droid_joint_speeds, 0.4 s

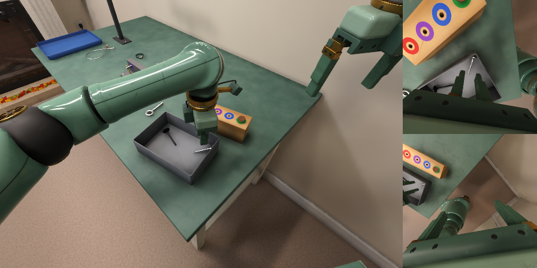R joints 162 65 -128 117 156 -117 85, 412 -328 265, 0 0 -100, 0 -100 0, 110. L joints 90 -3 -79 76 117 -121 29, 492 -81 77, 0 -1 -100, -100 0 0, 24. Torso joints 234. Camera 187 -16 463, 63 -13 -77, -20 -98 0

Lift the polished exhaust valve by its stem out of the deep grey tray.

[0.00, 0.00, 0.00, 0.00, 0.00, 0.00, 0.00, 0.00, -0.25, 0.01, -0.06, -0.04, -0.34, 0.19, -0.13, 0.79, 0.000]
